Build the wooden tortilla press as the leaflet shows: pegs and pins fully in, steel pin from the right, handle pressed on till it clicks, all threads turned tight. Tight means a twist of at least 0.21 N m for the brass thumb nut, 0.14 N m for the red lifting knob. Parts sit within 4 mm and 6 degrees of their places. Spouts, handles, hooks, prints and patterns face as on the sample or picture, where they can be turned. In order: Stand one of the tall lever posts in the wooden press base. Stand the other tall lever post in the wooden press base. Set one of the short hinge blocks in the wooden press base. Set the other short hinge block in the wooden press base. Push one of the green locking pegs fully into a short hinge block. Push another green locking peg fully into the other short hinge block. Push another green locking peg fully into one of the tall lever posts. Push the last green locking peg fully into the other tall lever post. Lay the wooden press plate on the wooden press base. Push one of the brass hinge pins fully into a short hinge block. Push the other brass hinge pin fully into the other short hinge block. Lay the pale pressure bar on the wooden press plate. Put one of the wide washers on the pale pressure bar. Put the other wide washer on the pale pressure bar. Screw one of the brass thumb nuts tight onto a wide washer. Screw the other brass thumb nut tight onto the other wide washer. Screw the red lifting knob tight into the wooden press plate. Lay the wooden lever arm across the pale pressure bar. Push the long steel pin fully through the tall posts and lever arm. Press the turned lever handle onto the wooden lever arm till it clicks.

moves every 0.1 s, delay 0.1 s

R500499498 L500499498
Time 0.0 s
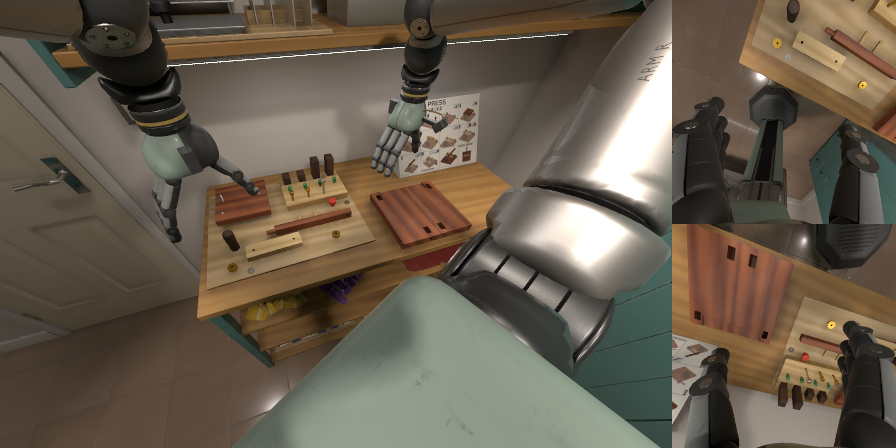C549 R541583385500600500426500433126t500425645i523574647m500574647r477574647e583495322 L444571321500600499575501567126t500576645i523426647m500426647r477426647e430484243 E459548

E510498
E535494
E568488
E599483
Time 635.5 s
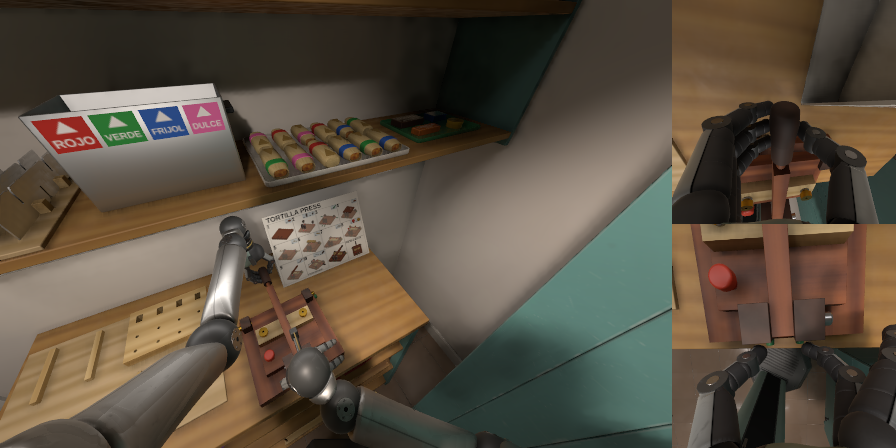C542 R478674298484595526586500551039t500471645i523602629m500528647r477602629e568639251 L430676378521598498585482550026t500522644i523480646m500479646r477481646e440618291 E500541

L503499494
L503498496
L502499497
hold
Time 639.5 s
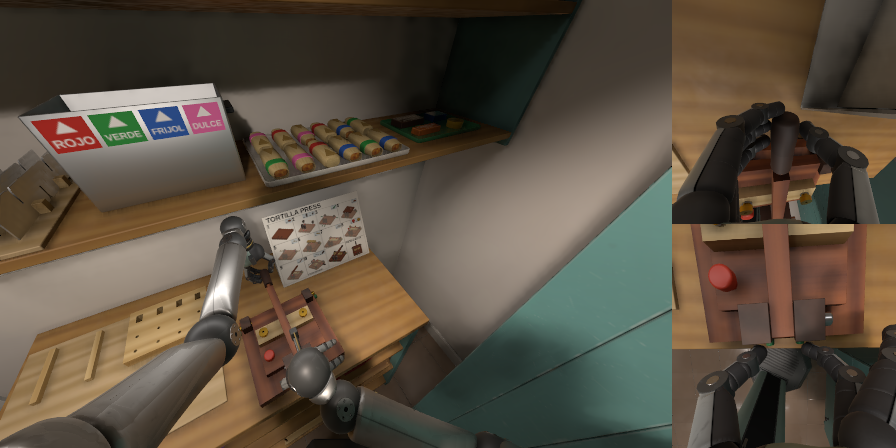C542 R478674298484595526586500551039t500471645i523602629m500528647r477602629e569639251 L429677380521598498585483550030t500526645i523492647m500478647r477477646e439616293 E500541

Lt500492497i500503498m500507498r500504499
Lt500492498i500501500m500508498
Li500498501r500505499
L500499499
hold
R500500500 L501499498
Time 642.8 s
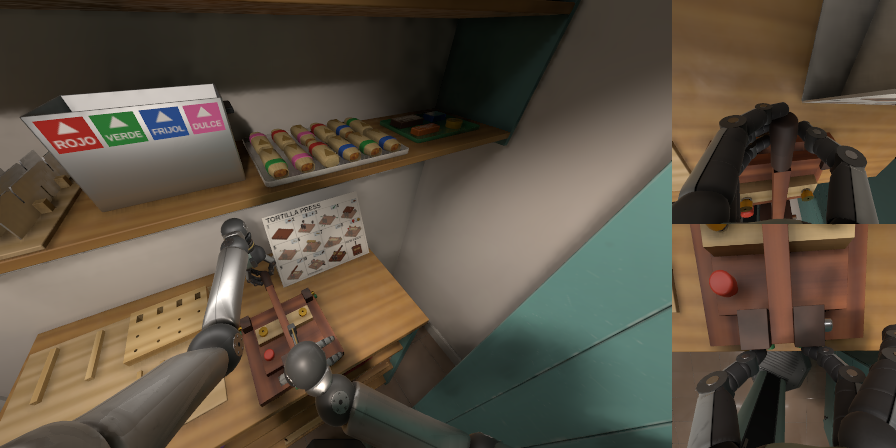C542 R477674300485595526586500551040t500470645i523602629m500528647r477602629e565640251 L431676377520598499585483549028t500523645i523496645m500478647r477478647e440619290 E500541

R500501500
Rt500499500m500501500
L500500499i500499500m500509498r500506498
hold
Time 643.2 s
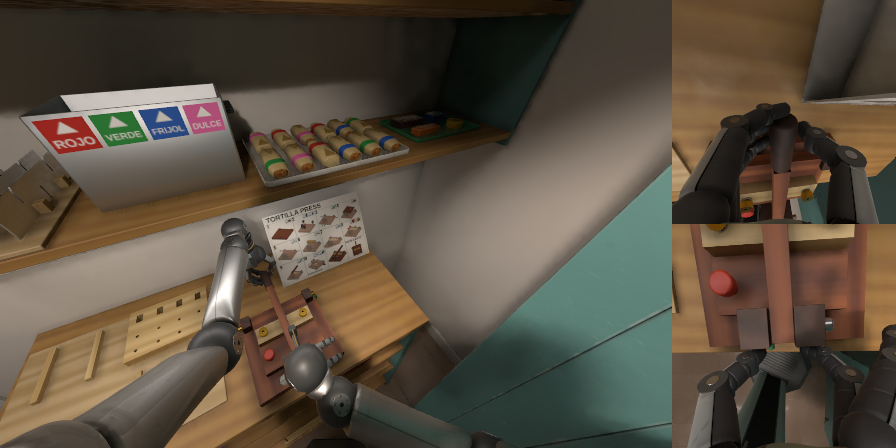C542 R477674300484595526586500551039t500470646i523602629m500527647r477602629e566639252 L431677377521598498585483549028t500523644i523497645m500478647r477478647e440619290 E500541

Rm500501500 L499501500
L499502502
Rt500500499 L498502502
L498501502i500502499r500507498
R500499500 L498501502
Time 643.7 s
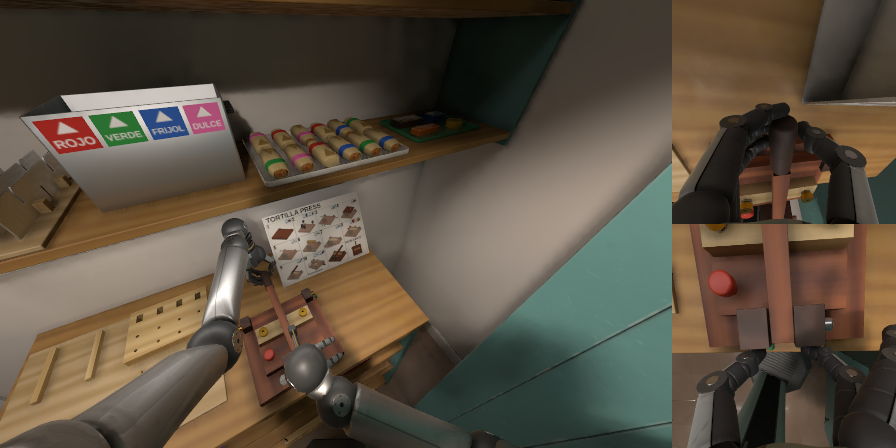C542 R477674300485595527586500551040t500470645i523602629m500527647r477602629e566639252 L430677378521598498586483549026t500522644i523497644m500478647r477478646e440619291 E500541

L499500501
hold
hold
Rt500501500
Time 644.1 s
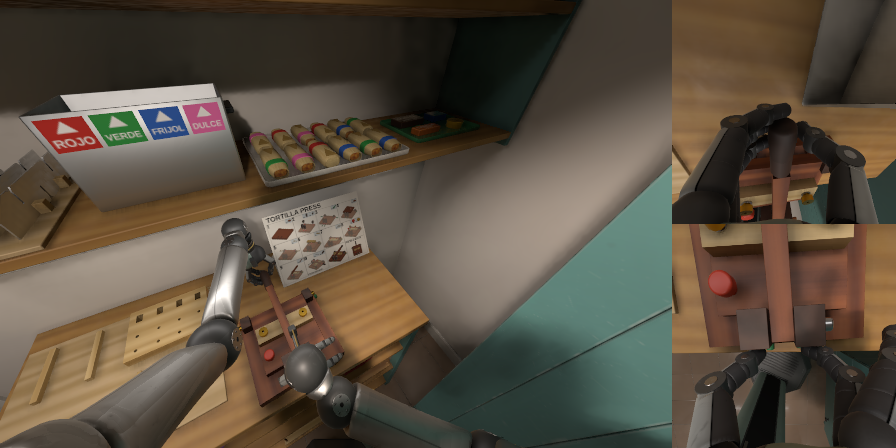C542 R477674300485595527586500551040t500470645i523602629m500528647r477602629e567639252 L430678378521598498585483549024t500521644i523498644m500479647r477478646e440618291 E500541

hold
Lt500491497m500507498
R501496500 Lt500496499m500503499r500503499
R501491500 Lt500501500m500499500r500499500
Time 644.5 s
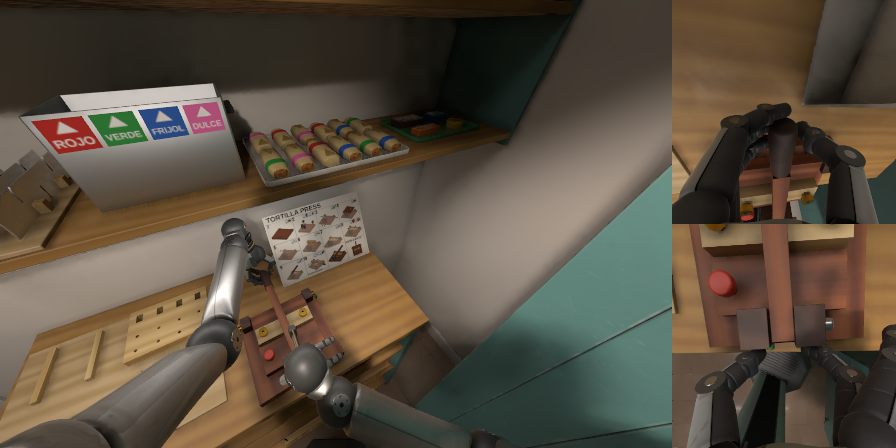C542 R477674300485595527586500551040t500470645i523602629m500528647r477602629e567639252 L430678378521598498586483549024t500521644i523498644m500479647r477478646e440618291 E500541

R502481499 Li500499500
R505471500
R514469506502501501500
R524473514504503502500
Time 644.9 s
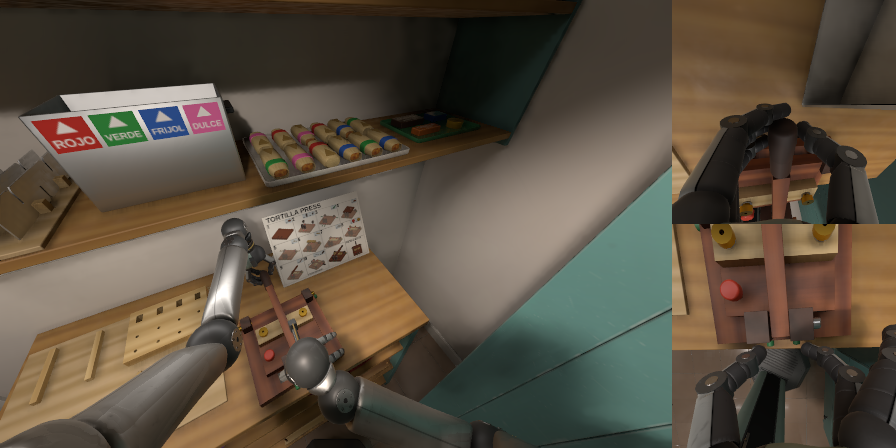C542 R479665300484595527586500550039t500470645i523602629m500528647r477602629e567639255 L430678378521598498585483549027t500522644i523498644m500478647r477477646e440618291 E500541

R535482524505504502500 L501499498m500501500
R543492531504505501500 Lt500499500
R546498534505505501500
R546500534506505500500
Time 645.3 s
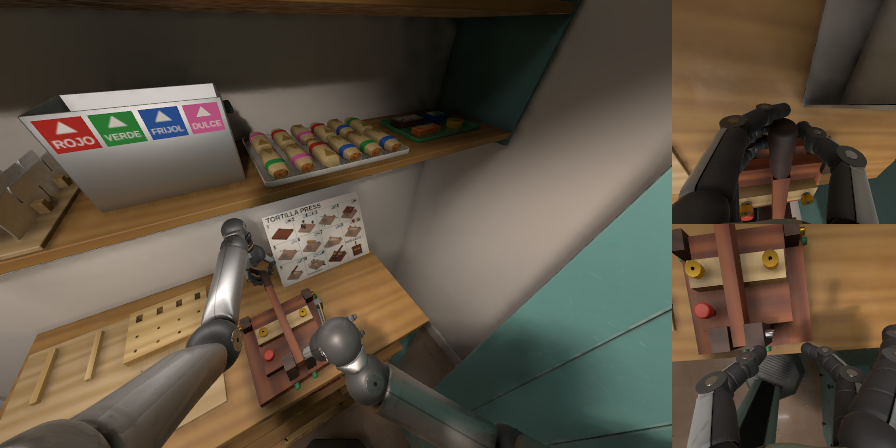C542 R494658312484593534589499545039t500470645i523602629m500528647r477602629e575638254 L430678378521598498585483549027t500522644i523498644m500478647r477477646e440618291 E500541

R546501534507506499500 L500500499
R546501534508506499500
R544501533508505500500
R542500531507505501500 Lr500501500
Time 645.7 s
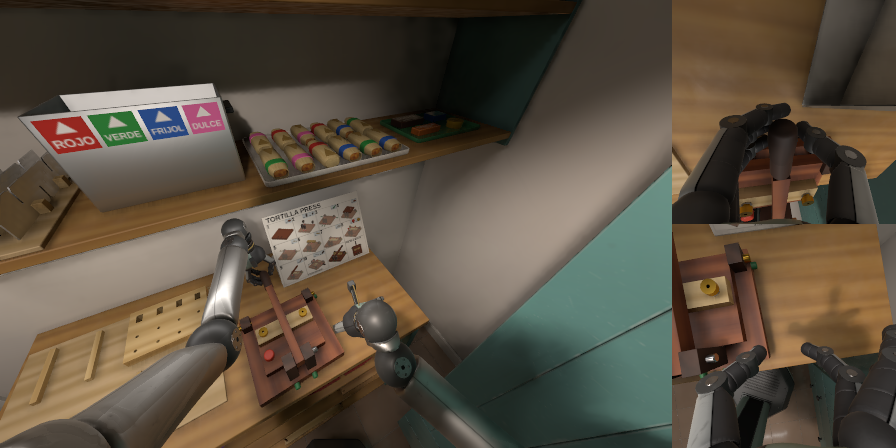C542 R514659327487589544593495537039t500470645i523602629m500528647r477602629e581638245 L430678378521598498585483549026t500522644i523498644m500479647r477477646e440618291 E500541

R534500524506504501500 Lr500502500
R522500516504503500500
R511500508
R504500503
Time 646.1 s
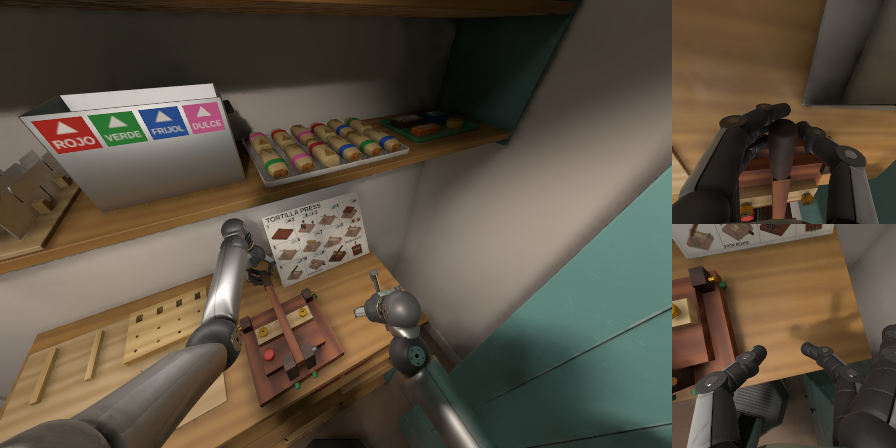C542 R527659337488585551594494532039t500470645i523602629m500528647r477602629e573641235 L430678378521598498585483549026t500522644i523498644m500479647r477478646e440618291 E500541

hold
hold
L501498498
L502499498
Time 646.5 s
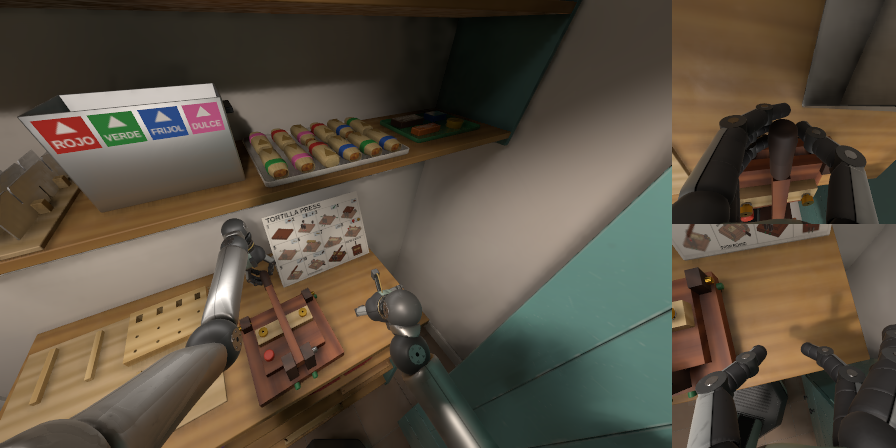C542 R527659338489585551594493532039t500470645i523602629m500528647r477602629e573641234 L430678378521598498585483549026t500522644i523498644m500479647r477478646e440618291 E500541

Lr500502500
L502499498
hold
L502499499500501500500
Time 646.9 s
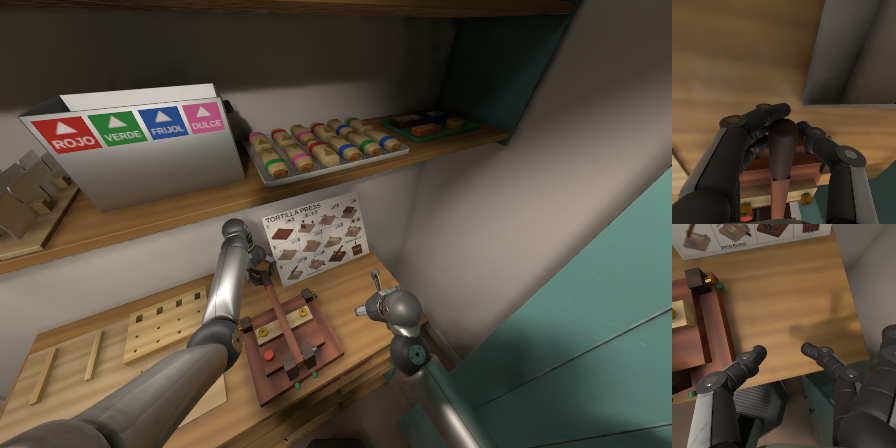C542 R527659338489585551594493532039t500470645i523602629m500528647r477602629e573641234 L431678378521598498585483549026t500522644i523498644m500479647r477479647e440618291 E500541

L502499499r500501499
hold
Lr500501499
hold
Lt500501500i500499500m500499500r500500499
Lt500505500i500495500m500496500r500496500
Lt500509500i500486502m500493500r500491500
